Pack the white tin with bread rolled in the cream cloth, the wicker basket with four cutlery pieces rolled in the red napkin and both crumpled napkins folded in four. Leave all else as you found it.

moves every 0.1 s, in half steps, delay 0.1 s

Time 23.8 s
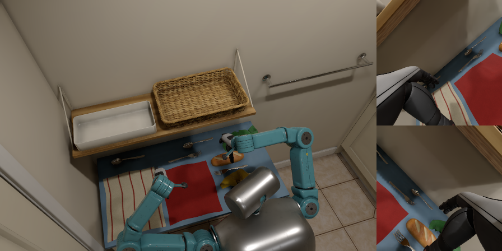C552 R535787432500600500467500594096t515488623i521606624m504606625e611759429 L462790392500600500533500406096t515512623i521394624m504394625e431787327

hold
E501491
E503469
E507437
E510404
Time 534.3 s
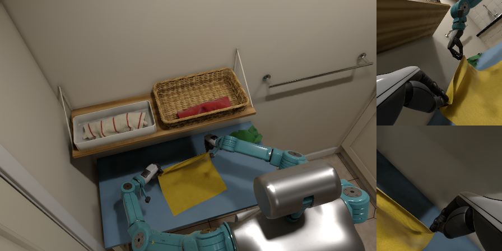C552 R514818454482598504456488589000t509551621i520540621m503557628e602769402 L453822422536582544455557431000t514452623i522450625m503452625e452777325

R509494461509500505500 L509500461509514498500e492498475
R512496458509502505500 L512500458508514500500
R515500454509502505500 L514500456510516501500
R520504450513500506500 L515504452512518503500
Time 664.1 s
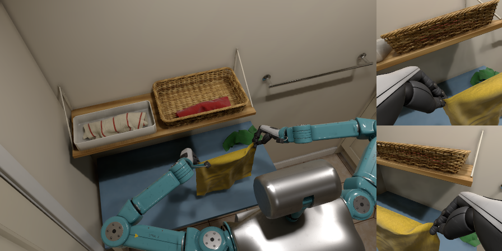C552 R562762424446582482467500595000t509550621i519534618m502555629e669713401 L499762401540591515534500406000t512453623i522452625m504450627e435733322

hold
hold
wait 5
R505504489492496498500 L503502488495504496500
R508506479489492495500 L508506479490506493500
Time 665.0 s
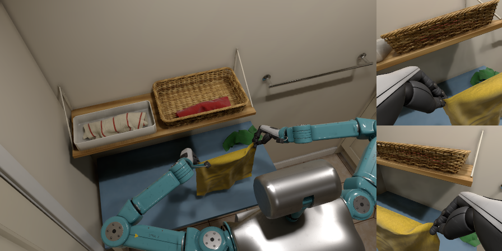C552 R562762423446582481467500594000t509550621i519534618m502555629e669713401 L499762401540591514534500406000t512453623i522452625m504450627e435733322

R510508478487488494500 L508510477488508490500
R510510480487488494500 L506512479486508490500
R507512481487490494500 L505512483488508490500
R506514485489492495500 L504512485488508492500
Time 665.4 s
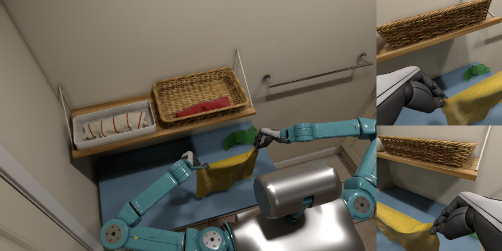C552 R564764418451581470461510591000t509550621i519534618m502555629e670713400 L501764396546589504528490405000t512452623i522452625m504449627e435734320

R505516489490492497500 L504514487490506493500
R505518491492494498500 L503518490491504493500
R501520496494496498500e497502503 L501520496
R499522502e495502505 L498524501
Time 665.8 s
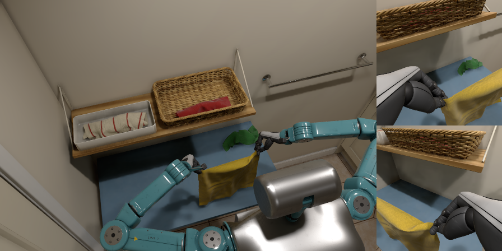C552 R565767416454580462457517589000t509550621i519534618m502555629e670714401 L502767394550587497524482405000t512452623i522452625m504449628e434734319

R497526512e492506508 L495528511
R495530519502500499500e489510511 L492530521
R491534531e486512515 L489534530502500501500
R488538536504502501500e481518517 L486538536504500501500
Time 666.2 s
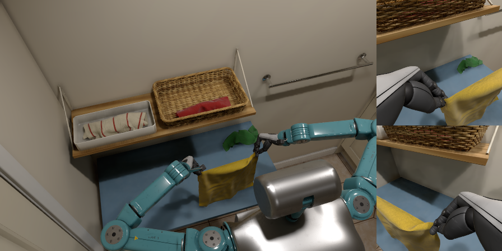C552 R564773419454580462457517589000t509550621i519534618m502555629e667716403 L501773397550587496524482405000t512452623i522452625m504449628e435737320

R487540540e478520519 L483542537504498501500
R487542540504502501500e476518518 L485542539506498502500e502510509
R486544544504504501500 L484544543506498502500e505518518
R485544546506504502500 L483544547506496502500
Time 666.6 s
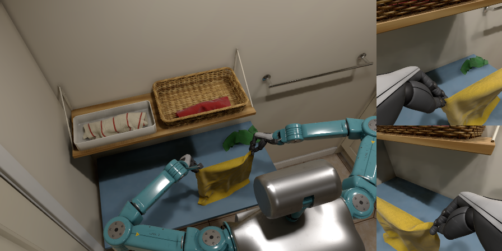C552 R561781427453581465458515590000t509550621i519534618m502555629e662720407 L498781405549587500525486404000t512452623i522452625m504449628e436740324

R484546550506504502500 L481546547504496501500
R482544551506504502500 L480544548506496502500
R484544550506504502500 L481546547506496502500
R485542548506504502500e471524515 L481544547508496502500
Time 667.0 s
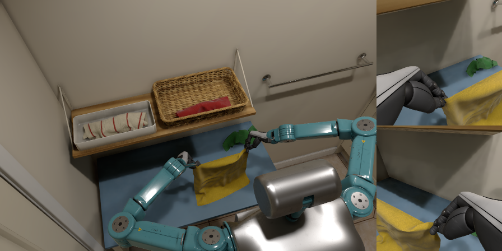C552 R558791437451581469460511591000t509550621i519534618m502555629e656726410 L495791415548588504528489405000t512452623i522452625m504449628e438745329

R486540544506504502500e472522513 L484540543
R486538542506504502500e476524510 L484538541506498502500
R489534539506504502500e475526509 L485536537506498502500
R488532536506504502500 L486534534506496502500
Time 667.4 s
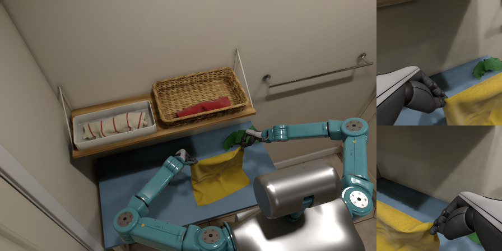C552 R554799446449582473462507592000t509550621i519534618m502555629e650731413 L492799424547588508530493405000t512453623i522452625m504449627e440749334

R488528534 L485530531506496502500
R491528531504502501500 L486530529
R492526529506502502500 L488526528504498501500
R492526529504504501500 L491524526504498501500
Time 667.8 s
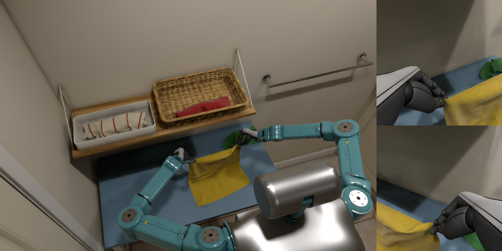C552 R552806452448582476464504593000t509550621i519534618m502555629e646736414 L489805431546588511531496405000t512453623i522452625m504449627e443753337

R491522526504504501500 L491522525504498501500
R493520525 L490522522504498501500
R494520523504502501500 L490520520504498501500
R494518521 L490518520504498501500
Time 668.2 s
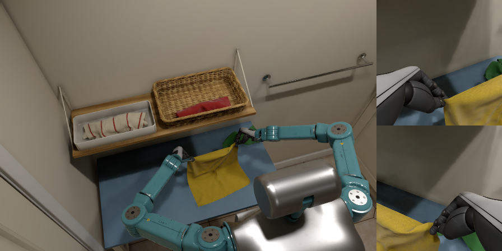C552 R550810458447582479466502594000t509550621i519534618m502555629e641739415 L488810436545588514532498405000t512453623i522452625m504449627e445755340

R496512513502502501500 L494510513
hold
R502500501
hold
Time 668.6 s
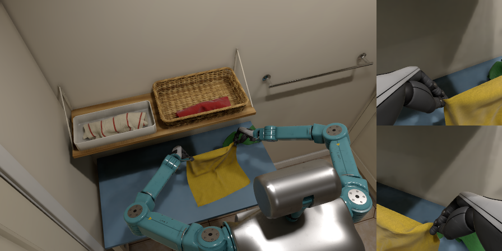C552 R549812460446582480466501594000t509550621i519534618m502555629e640741415 L487812438544588515533500406000t512453623i522452625m504449627e446756341

hold
hold
hold
R491514510500496500500 L493514504500498500500
R482530520500494500500e430470514 L485528508500496500500
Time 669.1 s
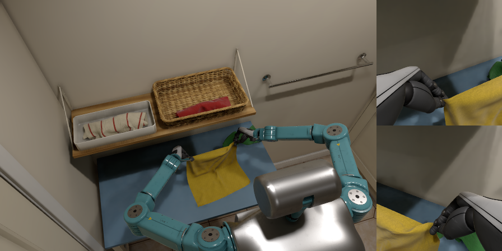C552 R549813460446582480466501594000t509550621i519534618m502555629e638740416 L487812438544588515533500406000t512453623i522452625m504449627e446756341

R478532527500494500500e397450513 L483534510500496500500e507508506
R484522529502496499500e403460506 L486528506500496500500e505506505
R489516524502496499500e432490498 L488522505502496501500e505508504
R491522516e459518497 L491524502500494500500e504510501
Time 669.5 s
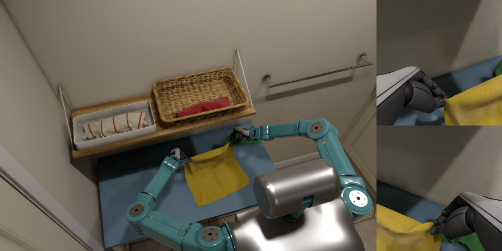C552 R545819465447582478462500592000t509550621i519534618m502555629e620733417 L483819440544588517536500407000t512453623i522452625m504450627e447758342

R490522512500498500500e476524495 L491520502500494500500
R494518507500498500500e484522498 L492516500500496500500
R498508501e502514499 L497506495502496501500
R504502493502500499500e524510503 L503500490502494501500
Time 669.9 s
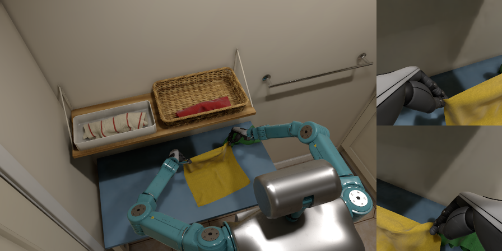C552 R543822467447582477460500592000t509550621i519534618m502555629e616737416 L482822440543588518539500408000t512453623i522452625m504450627e448760342

R512496480506504502500 L508492479504494501500
R515488463505506504500 L514484466507496504500
R519484455507506504500 L518484457509496505500
R522486458512506503500e602582468 L521490454509494505500
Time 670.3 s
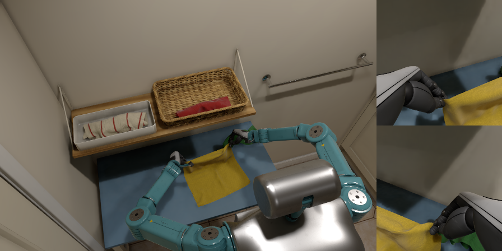C552 R545821462446582481463497593000t509550621i519534618m502555629e634746415 L484820435541588523542504409000t512453623i522452625m504449627e446762336

R523492461513508504500e584582461 L522498452511494505500
R523496461513508506500e566572458 L522500450513494506500
R520500460513510506500 L520502450513494506500
R520504458513510506500 L522504452513492506500
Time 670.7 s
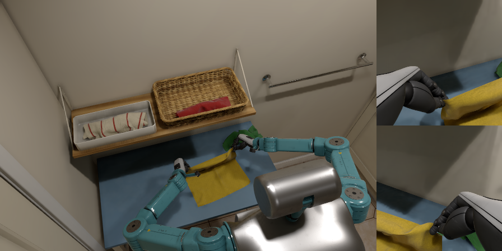C552 R549819453442581491468488594000t509550621i519534618m502555629e649761407 L489819425536587532546514412000t512453623i522452625m504449627e445766326

R521512456513510506500 L519512453513492506500
R523518456513510506500 L521520454513492506500
R521522456513508506500 L519524455513492506500
R520524458513508506500 L520524460513492506500
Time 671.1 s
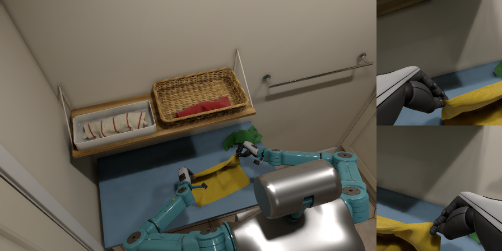C552 R553822444439579503476478594000t509550621i519534618m502555629e656773396 L493822416530585542550524417000t511453623i522452625m504449627e447772318

R517528461511508505500 L517526461513494506500
R517528463511508505500 L517528463513494506500e514524471
R516528465509508505500 L516528465512494503500
R515528467509506505500e510532457 L515526467510494503500
